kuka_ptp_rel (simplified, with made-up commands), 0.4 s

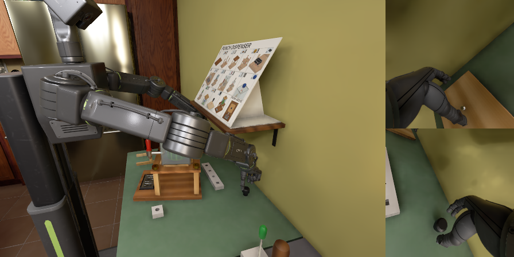R joints 75 32 -109 64 86 -29 7, 628 -177 54, -8 -4 -100, 86 50 -9, 52, tips 13 7 105, 20 72 106, 5 71 105, -8 34 56, -18 33 50. L joints 79 31 -123 55 83 -28 39, 647 276 40, -13 0 -99, -99 0 13, 80, tips 12 7 104, 20 -85 105, 6 -85 106, -9 -34 56, -18 -33 50. Torso joints 802. Base. Camera 243 -731 549, 26 90 -36, 96 -29 -2

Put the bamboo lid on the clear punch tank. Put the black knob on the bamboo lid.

R: PTP_REL {A1 -2.24, A2 -1.69, A3 0.03, A4 -2.95, A5 -0.66, A6 1.61, A7 -0.59}
R: GRIP(47.0)
R: SET_thumb({thumb_x -0.1, thumb_y 1.6, thumb_z 0.0})
R: SET_index({index_x -0.3, index_y -2.0, index_z 0.0})
R: SET_middle({middle_x 0.0, middle_y -1.3, middle_z 0.0})
R: SET_ring({ring_x -1.1, ring_y 0.1, ring_z 0.5})
R: SET_little({little_x -0.2, little_y 0.0, little_z -1.1})
L: PTP_REL {A1 -2.92, A2 -1.68, A3 1.02, A4 -3.76, A5 1.01, A6 1.20, A7 -1.93}
L: GRIP(79.5)
